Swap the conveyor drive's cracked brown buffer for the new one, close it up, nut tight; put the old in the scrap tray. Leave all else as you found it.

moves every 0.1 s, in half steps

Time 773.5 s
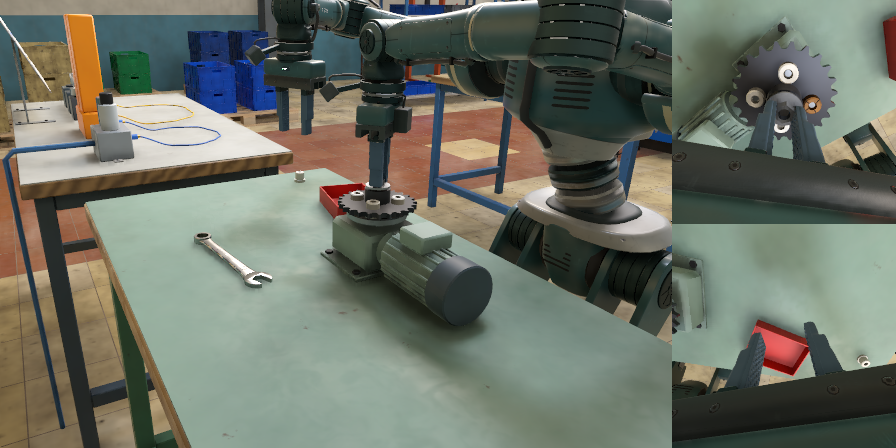C521 R480556513500600500419500558043e506506584 L517568470500600500534500594018e563506410

L500500500502406501500e503482503
L500500500502390501500
L500500500500388500500
L498500499501388498500
L498500499502388501500
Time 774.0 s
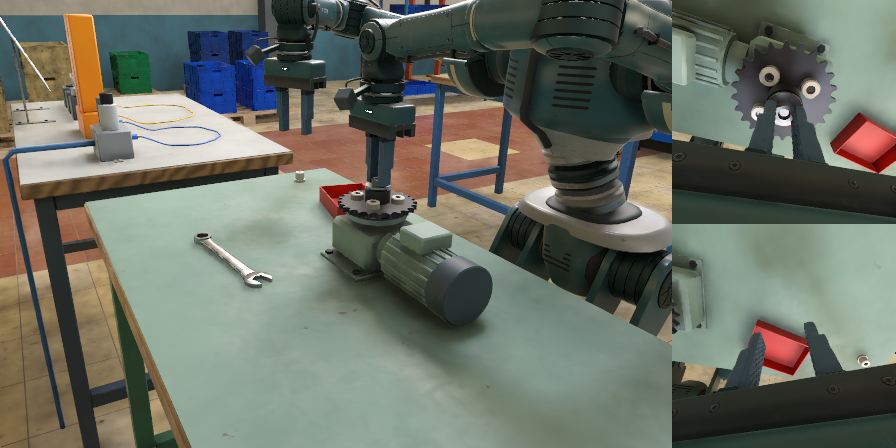C521 R480556513500600500419500558043e506506584 L517568471500600500446500584018e563502411

L500500497502386501500e505478504
L500500497502386501500
L500500497502388501500
L500500497502388501500
L500500497502388501500
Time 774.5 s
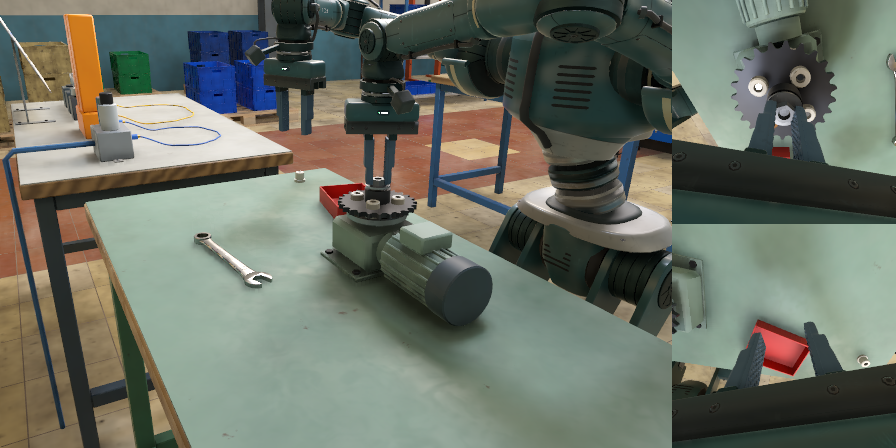C521 R480556513500600500419500558043e506506584 L517568471500600500401500485018e564497413

L500500497502388501500e505476510
L500500497500386500500
L501498498500386500500
L501498498500388500500e507470514
L501498498502388501500
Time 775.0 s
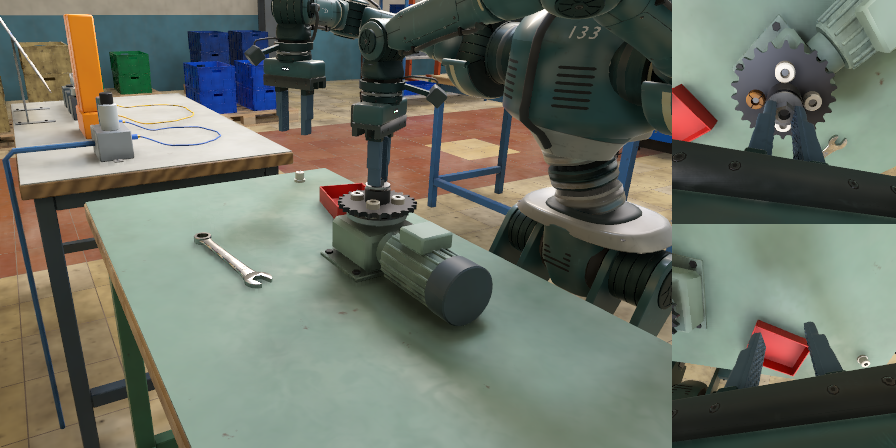C521 R480556513500600500419500558043e506506584 L517568471500600500463500407018e565491416

L501498498502388501500
L501498498501388498500
L501498498501388498500
L501498498503386500500e509468523
L500498500502386501500
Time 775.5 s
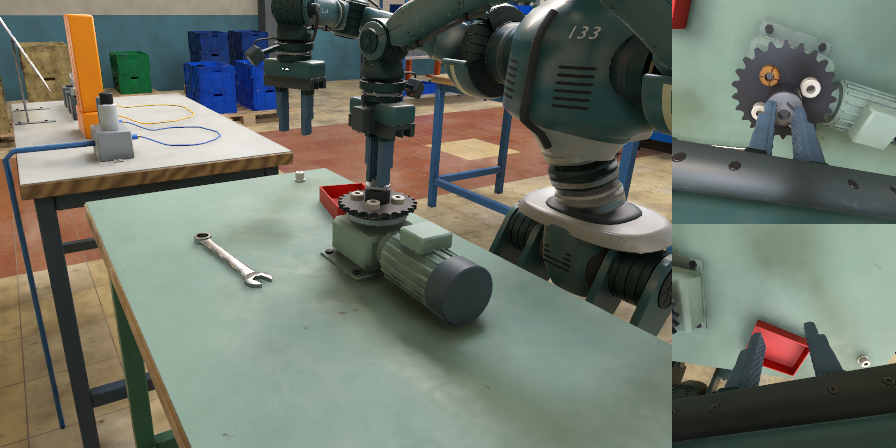C521 R480556513500600500419500558043e506506584 L517568470500600500553500416018e567483421

L500498500502388501500
L500498500502388501500
L500498500502392501500
L500496500502408501500
L499496502502432501510
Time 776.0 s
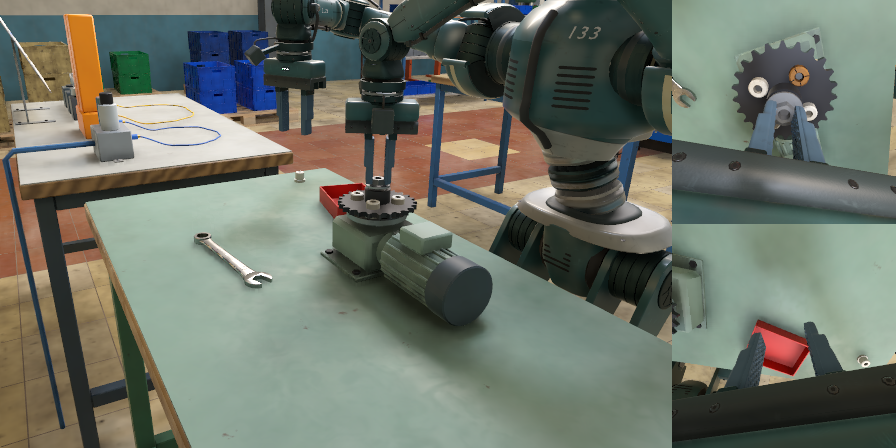C521 R480556513500600500419500558043e506506584 L518568470500600499600500504018e569476429

L499496502502462501509
hold
hold
L500502500500508500500
L500502500500546500500
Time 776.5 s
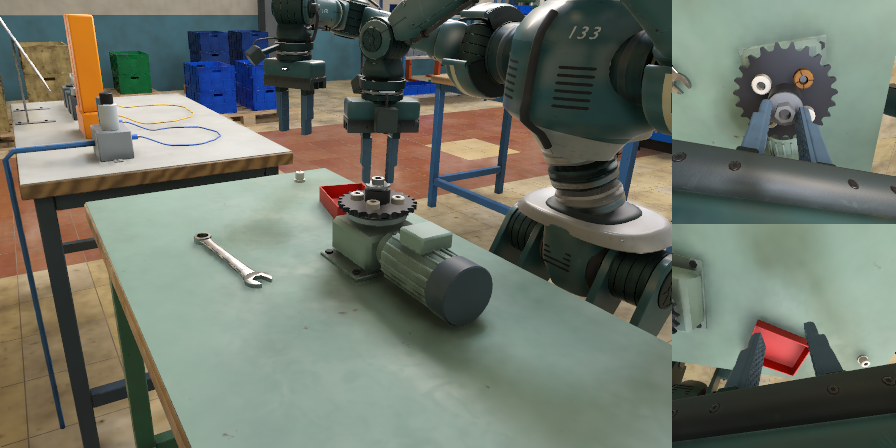C521 R480556513500600500419500558043e506506584 L517568471500600500600500508027e569475430

L500500500500588500500
L501500498497608500500
L501502498497612500500
L500502500498612499500
L500500500498612499500
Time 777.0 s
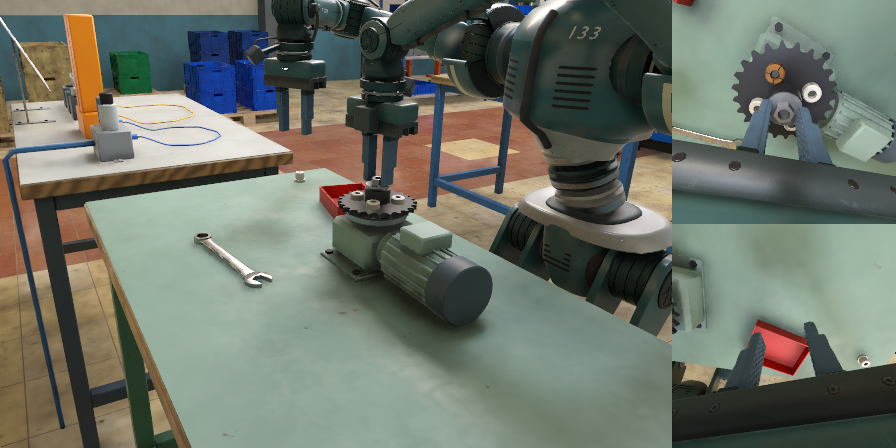C521 R480556513500600500419500558043e506506584 L517568470500600500561500421027e567482422

L500500500499612502500e494524479
L500502500499612502500
L500502500498612499500
L500500500498612499500
L500500500499612502500
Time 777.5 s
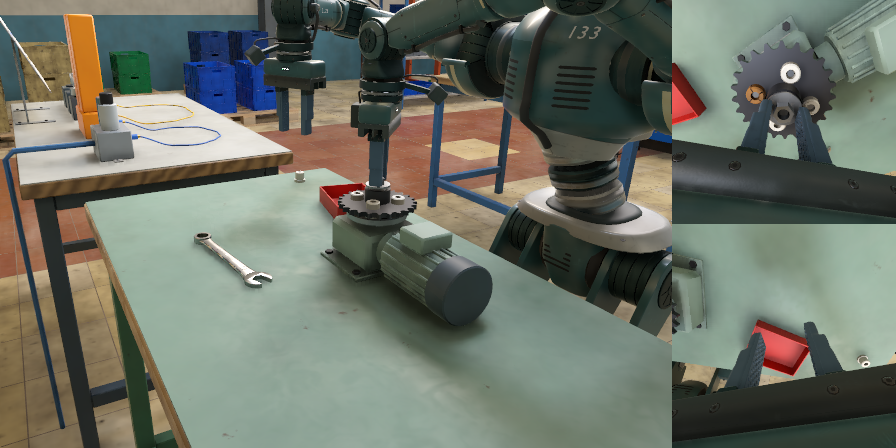C521 R480556513500600500419500558043e506506584 L517568470500600500462500407027e565490416

L500502500499612502500e496520489
L501500498498612499500
L500500500498612499500
L500500500498612499500
L500500500500614500500
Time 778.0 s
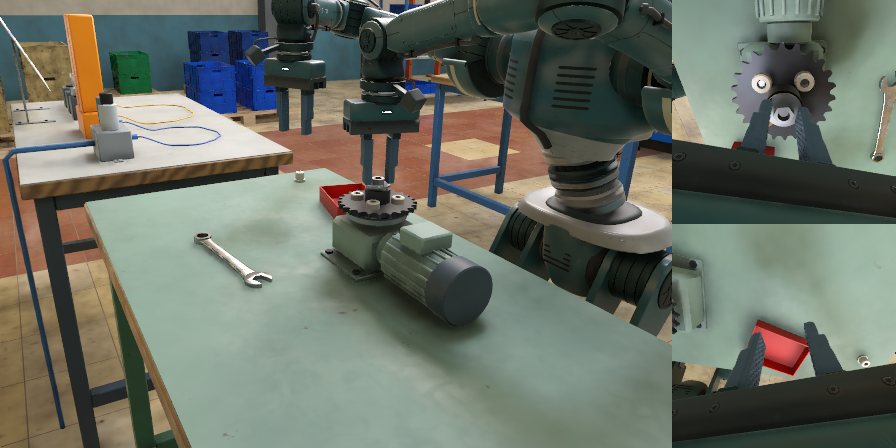C521 R480556513500600500419500558043e506506584 L517568470500600500401500486027e564496413

L500500500500614500500e498516493
L500502500497612500500
L502500501497612500500
L502500501500612500500
L500500500500612500500
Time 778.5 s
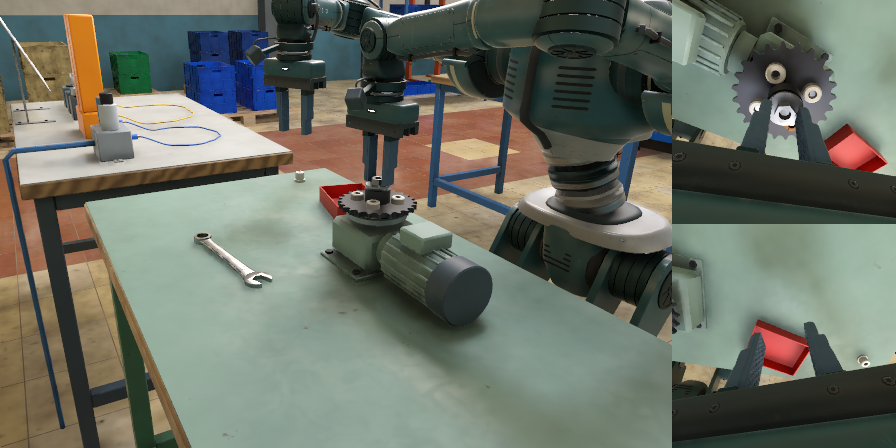C521 R480556513500600500419500558043e506506584 L517568470500600500438500579027e563501411

L498502499498612499500
L500502500498612499500e497508500
L500500500499608502500
L502500501499592502500
L502500501498570499500
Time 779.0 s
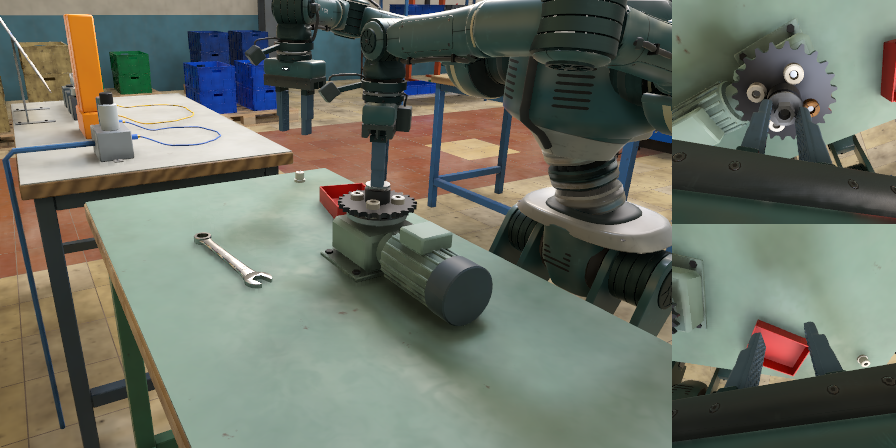C521 R480556513500600500419500558043e506506584 L518568470500600500527500596027e563505410

L500500500498538499500
L498500499500512500500
L500500500
L500500500500500500473
hold
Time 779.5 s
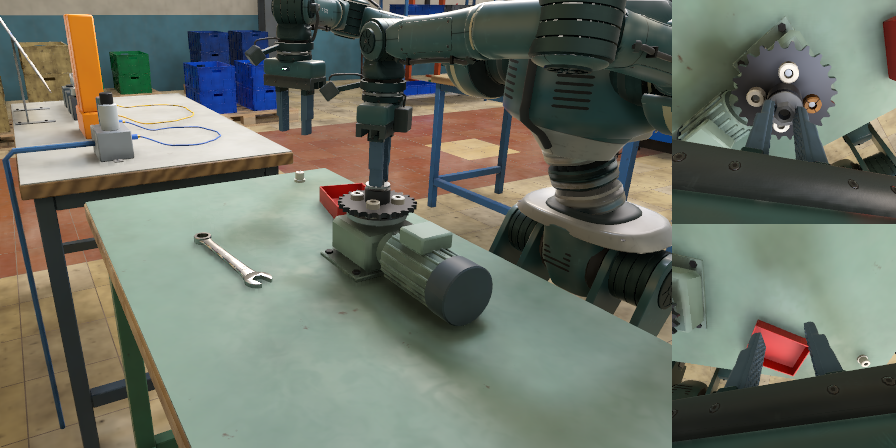C521 R480556513500600500419500558043e506506584 L517568470500600500537500593020e563506410

hold
hold
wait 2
L500500500500454500500
L500500500502406501500
L500500500502388501500
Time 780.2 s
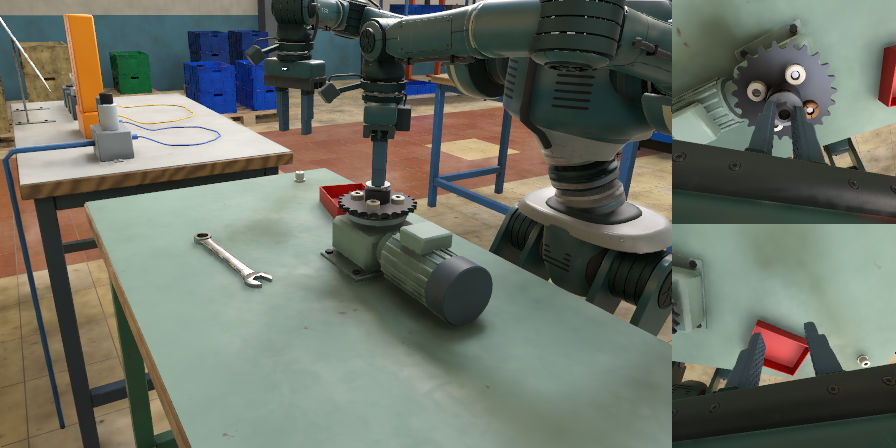C521 R480556513500600500419500558043e506506584 L517568470500600500505500600018e563505410

L498500499502388501500
L498500499503388500500e502478507
L498500499503388500500
L500500497502388501500
L500500497502386501500
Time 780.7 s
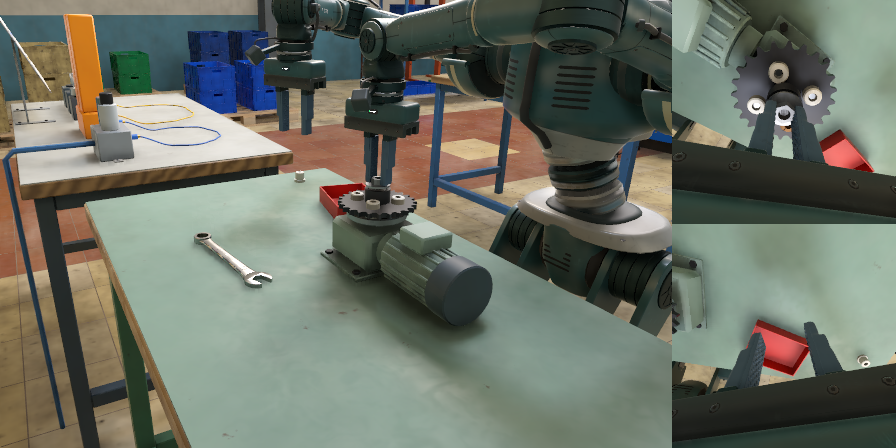C521 R480556513500600500419500558043e506506584 L517568471500600500417500555018e563500412

L500498497502386501500
L500498497502388501500
L500498497502388501500
L500498497502386501500e505474510
L500498497500386500500
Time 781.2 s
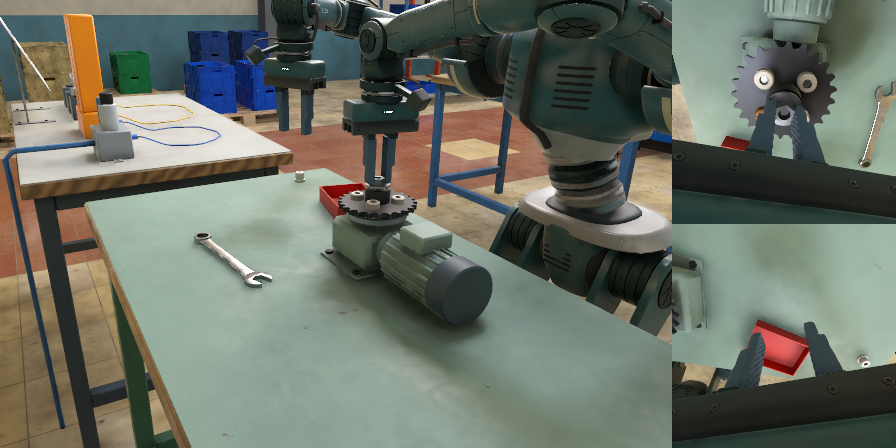C521 R480556513500600500419500558043e506506584 L517568471500600500411500455018e564495414

L503498497500388500500
L503498497502388501500
L503498497503388500500e507470514
L501498498501388498500
L501498498501386498500
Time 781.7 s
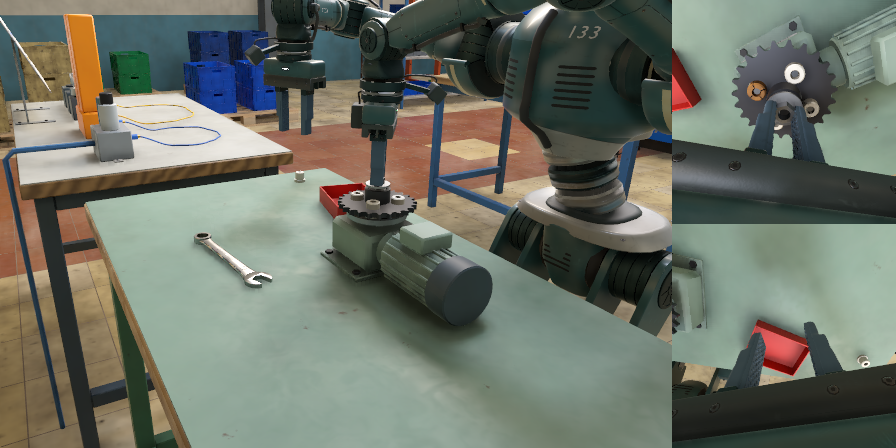C521 R480556513500600500419500558043e506506584 L517568471500600500493500400018e566488417

L501498498500386500500
L501498498501388498500
L501498498503388500500
L500498500502388501500
L500496500502388501500
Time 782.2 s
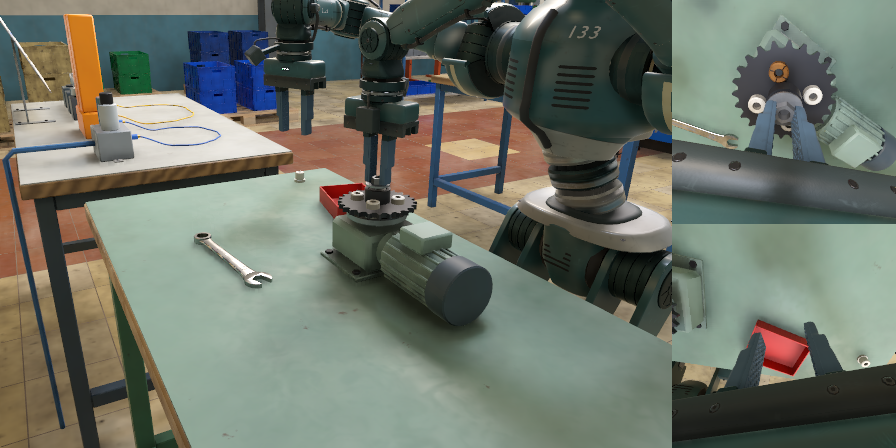C521 R480556513500600500419500558043e506506584 L517568470500600500583500444018e567481423

L500496500502390501500e511468533
L499496502502408501500
L499496502502432501510
L499496502502462501509
hold
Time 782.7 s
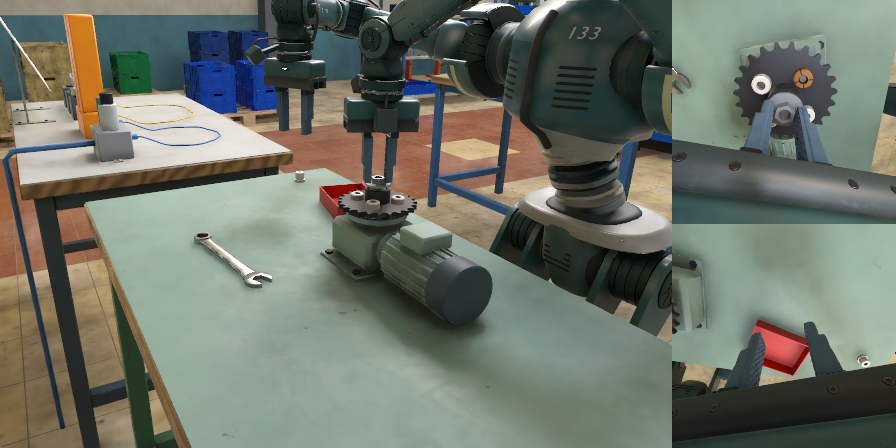C521 R480556513500600500419500558043e506506584 L517568470500600500599500512023e569475429

hold
L501502498500508500500
L501502498500546500500
L500500500500588500500
L500500500498608499500
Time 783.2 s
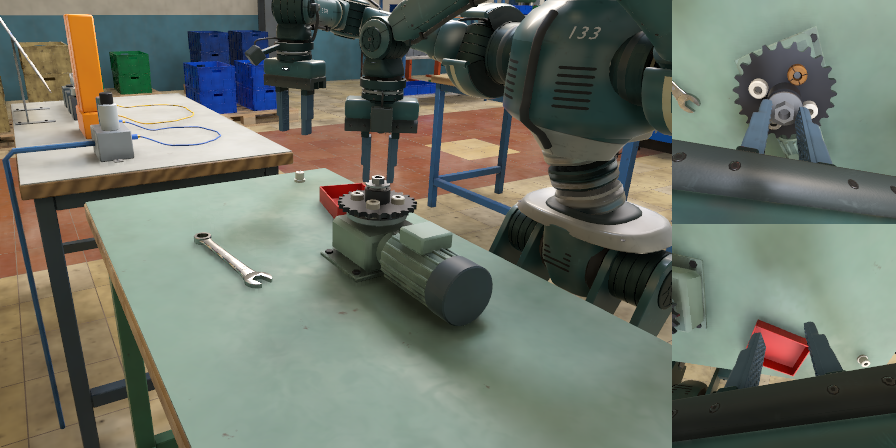C521 R480556513500600500419500558043e506506584 L517568470500600500598500482027e568478426

L500502500497612500500
L500502500499612502500
L500500500499612502500
L500500500498612499500
L502502501498612499500e493524484
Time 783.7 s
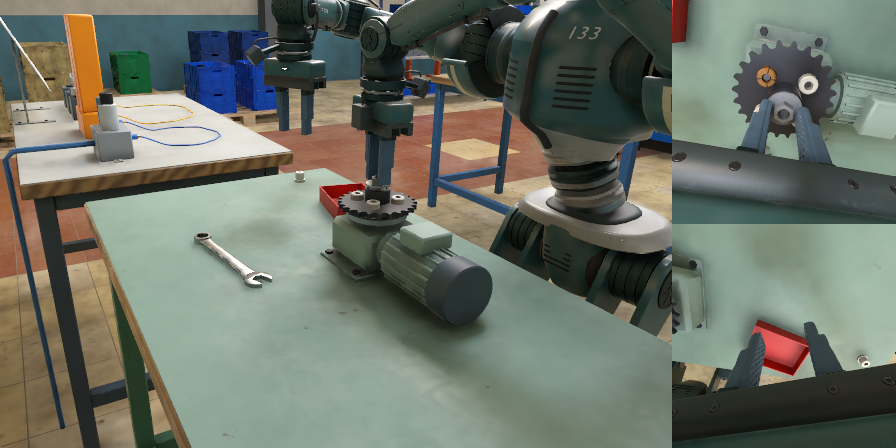C521 R480556513500600500419500558043e506506584 L517568470500600500534500406027e566486419

L500502500498612499500
L501500498499612502500
L500500500499612502500
L502500501498612499500
L500500500498612499500
